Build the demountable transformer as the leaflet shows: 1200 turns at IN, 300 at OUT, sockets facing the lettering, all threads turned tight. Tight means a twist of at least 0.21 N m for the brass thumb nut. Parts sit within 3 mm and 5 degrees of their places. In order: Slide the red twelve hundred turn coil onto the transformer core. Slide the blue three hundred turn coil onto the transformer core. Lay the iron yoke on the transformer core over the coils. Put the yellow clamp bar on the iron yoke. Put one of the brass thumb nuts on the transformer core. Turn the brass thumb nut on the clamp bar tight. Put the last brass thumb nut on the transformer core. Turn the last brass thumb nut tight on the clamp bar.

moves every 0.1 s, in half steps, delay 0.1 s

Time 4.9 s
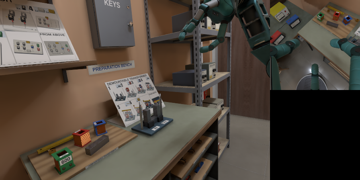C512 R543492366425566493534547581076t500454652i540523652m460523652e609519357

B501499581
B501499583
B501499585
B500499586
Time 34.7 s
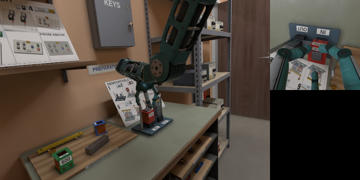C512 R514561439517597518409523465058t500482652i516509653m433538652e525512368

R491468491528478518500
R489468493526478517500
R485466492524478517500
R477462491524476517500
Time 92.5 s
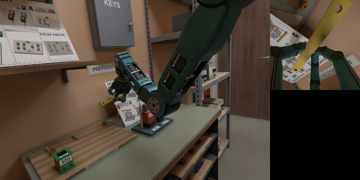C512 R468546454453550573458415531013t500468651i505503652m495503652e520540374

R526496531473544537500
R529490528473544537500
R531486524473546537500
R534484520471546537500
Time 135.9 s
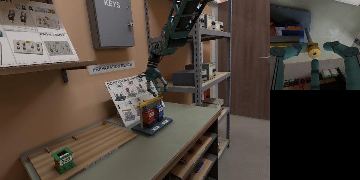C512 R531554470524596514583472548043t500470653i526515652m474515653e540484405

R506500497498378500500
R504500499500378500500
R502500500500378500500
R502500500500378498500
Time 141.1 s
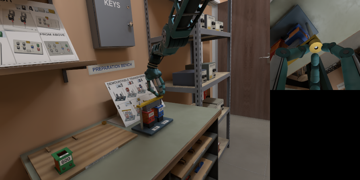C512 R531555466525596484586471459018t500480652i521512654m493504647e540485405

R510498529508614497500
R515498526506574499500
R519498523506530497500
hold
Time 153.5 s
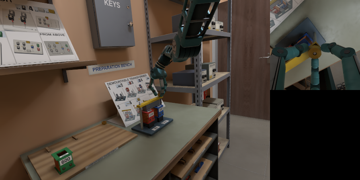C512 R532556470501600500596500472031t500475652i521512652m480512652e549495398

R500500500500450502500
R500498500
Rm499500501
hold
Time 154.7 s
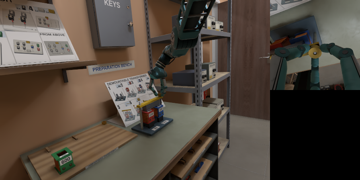C512 R532556470500600500600500496025t500479652i518510653m483510653e550487404

R500500500500580500500t500525486i469482478m529483479
R500498500500600500500m528484480
R502498500500610500500
R502498500500614500500
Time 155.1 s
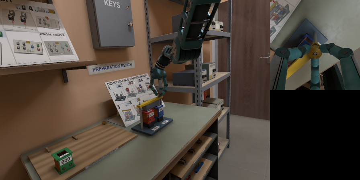C512 R532556470500600499581499442022t500480651i517510652m484509652e548498395

R502498498500614500500
R502498500502582500500
R502498500502538498500
hold
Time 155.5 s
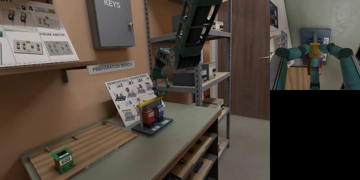C512 R532556470499600500528500404022t500481651i517510652m484509652e544505388

R502498500500500500500
hold
hold
R502498498500498500500t500521489i473483481m526486483
R502498498500494500500t500510496i487492493m512493494
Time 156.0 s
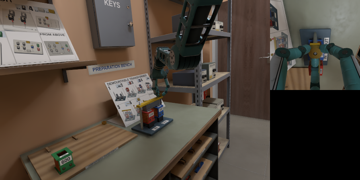C512 R532556470500600500527500404022t500481651i517510652m484509652e544505387

R502498498498490500500t500499500i500500501m500500501
R502498500498480500500i501500500m499500500
R502500498498444500500t500499500i501501500m499501500
R502500498500408500500t500499499i501501499m499501499
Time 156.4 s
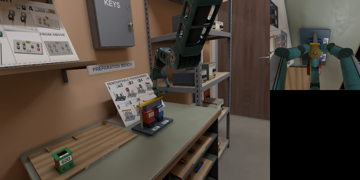C512 R532556470500600500534500406026t500478652i519511653m482510653e544504388

R502500500500388500500t500498499i502501499m499501499
R500500500500386502500t500498499
R498500500500396502500
R498500500500408502500
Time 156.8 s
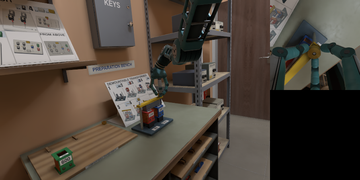C512 R532556470501600500588499452030t500476651i520512652m481511652e548498395

R498498500498426502500t500501500i501501500m499501500
R500496500498458502500t500500501i501501501m498501501
Rt500499501m497501501
R500500498i501501501
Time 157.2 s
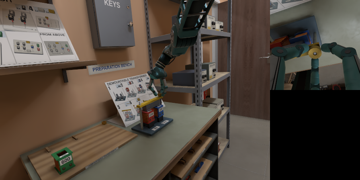C512 R532556470500600500600500502031t500476651i521512652m480512652e550484406

hold
hold
R500500500500502500500t500503501i496498500m504498500
R500500500500504500500t500504501i495497500m505497500
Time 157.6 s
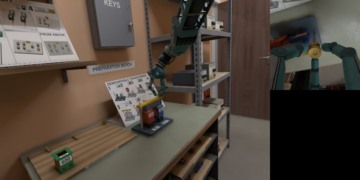C512 R532556470500600500600500503034t500475652i522513653m478513653e550484406

R500500500500506500500t500505500
R500500498500506500500t500506500i495497500m505497500
R498500498500508500500t500502499i498499499m501499499
R498502498500516500500t500511495i486492493m513493493
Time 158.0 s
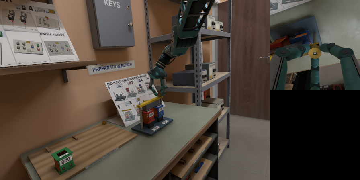C512 R532556470500600500600500499026t500479653i519511653m482510653e550485405

R500502500500548500500t500519489i475485483m524486484
R500500500500584500500t500525485i467481476m531482477
R500500498500604498500t500525486i469482478m530483478
R498498498500612498500i470483479m529483479
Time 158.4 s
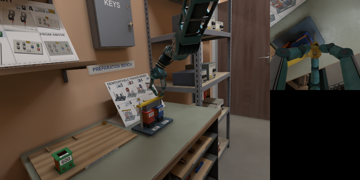C512 R532556470500600499594500466022t500480652i517510652m484509652e549495398

R498498500502616500500
R500498502502614500500m528484480
R500498502502580500500
R502498500500536500500
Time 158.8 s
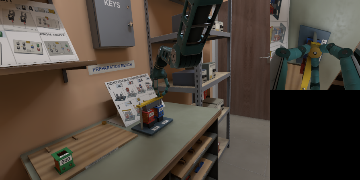C512 R531556470500600500542500409022t500481652i518510652m485509651e545504388

hold
hold
Rt500519490i472484482m524486484
Rt500508496i487493494m511494494
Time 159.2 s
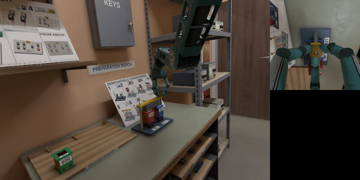C512 R531556470500600500528500404022t500482652i519511652m485509651e544505388

Rt500499500i500500501m500500501
Rt500499500i501500500m499501500
R504500497500504500500t500499500i501501500m499500500
R502502498t500499499i502501499m499500499
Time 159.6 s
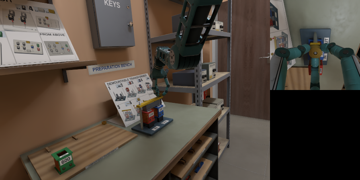C512 R532556470500600500527500404027t500479652i520512653m482510652e544505388

Rt500497499i504502500m497502499
Rt500493500i505503500m493504500
Rt500492500m492505500
Rt500495501m495503501
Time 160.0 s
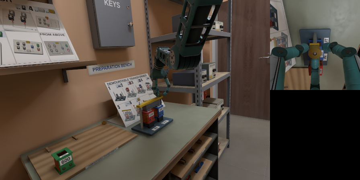C512 R532556470500600500526500404036t500473652i524514653m478513652e544505388

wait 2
Rt500501500
R500498500
R500490498512500501500
R500478496524500503500
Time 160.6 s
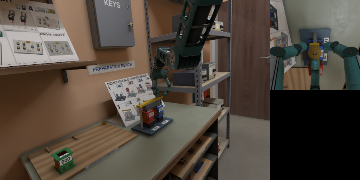C512 R532556470500600501526501404042t500471652i525515653m474515653e544505388

R501474494534500504500
R499472494537500507500
R493472489535496506500
R484472484536490504500
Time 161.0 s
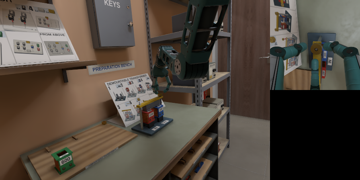C512 R532550470497597525526525407042t500471652i525515653m474515653e545513376

R473476477536486504500
R465478472534486504500
R456476466534484504500
R444476463532480504500
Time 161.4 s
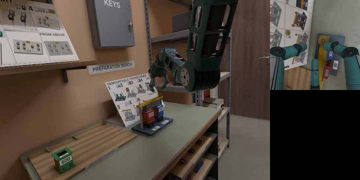C512 R525544465491587548534548419042t500471652i525515653m474515653e546519362

R428476459528476503500
R417476458522472501500
R409474457516470498500
R404474458511470495500
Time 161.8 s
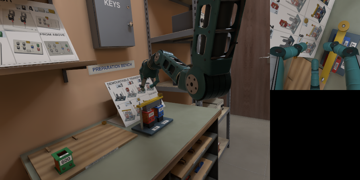C512 R509539457481577561546562437042t500471652i525515653m474515653e545523350

R402474460505472493500
R402474462501474490500
R402474462498476486500
R400474464494478481500
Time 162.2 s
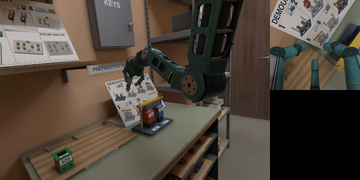C512 R489533449474576559562560449042t500471652i525515653m474515653e542522350

R399476466491482477500
R401478466487486472500
R432484476490492481500
R471492490
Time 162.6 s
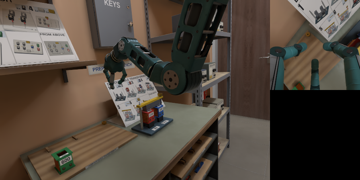C512 R468528442482584551577545454042t500471652i525515653m474515653e531519358

hold
hold
R504498500500500500500
R500500500
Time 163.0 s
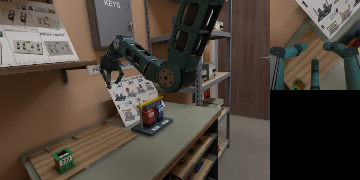C512 R467528442482585550577543454042t500471652i525515653m474515653e528517360

R498502500
R498510500e500508500
R500520500e500520500
R502530500e500532500
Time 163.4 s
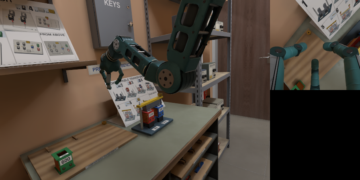C512 R466529442483585550578543454042t500471652i525515653m474515653e528518360

R502538500e500540500
R500548500e502544498
R498554500e502544496
R498550500e502542498
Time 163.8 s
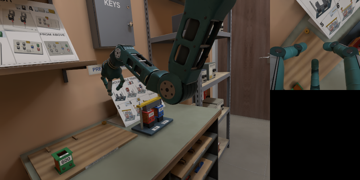C512 R467538442483585550578543454042t500471652i525515653m474515653e528526359

R500544500e500542500
R500540500e500542500
R500538500e500542502
R500540500e500542502
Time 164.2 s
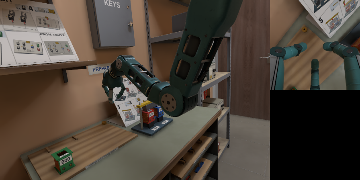C512 R467548442483585550578543454042t500471652i525515653m474515653e528535359

R500544500e500544500
R500546500e500544500
R500540500e500544502
R500542500e500544500
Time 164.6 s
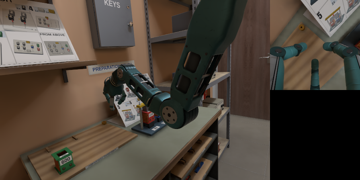C512 R467557442483585550578543454042t500471652i525515653m474515653e528544359

R500544500e500544500
R500544500e500544500
R500542500e500544502
R500542500e500544500
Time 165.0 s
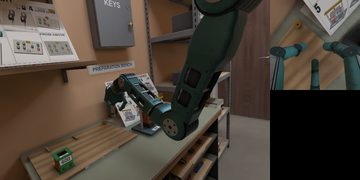C512 R467566442483585550578543454042t500471652i525515653m474515653e528553359

R500542500e500544500
R500542500e500544500
R500538500e498542502
R500530500e498538504
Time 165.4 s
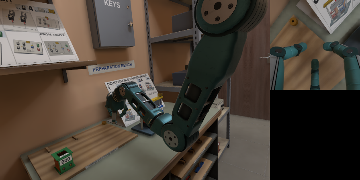C512 R467575442483585550578543454042t500471652i525515653m474515653e528562359

R500518500e498524504
hold
hold
Rt500494500i497498500m504498500
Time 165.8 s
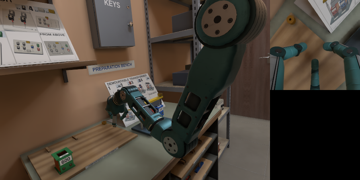C512 R467578442483585550578543454042t500471652i525515653m474515653e528568360

Rt500483500i493496501m507496501
Rt500483500
Rt500485500i493496501m507496501
Ri493496501m507496501
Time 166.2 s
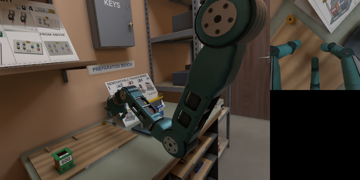C512 R467579442483585550578543454044t500455653i520511654m480511654e528568360

Ri492496500m507496500
Rt500499500i491495499m509495499
Ri492496498m508495498
hold
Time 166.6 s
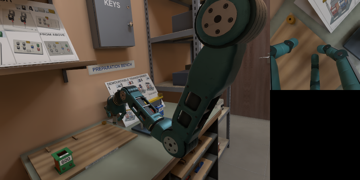C512 R467579442483585550578543454034t500450653i511506654m489507654e528568360

hold
hold
R489496511508488501500
R475494523514476500500
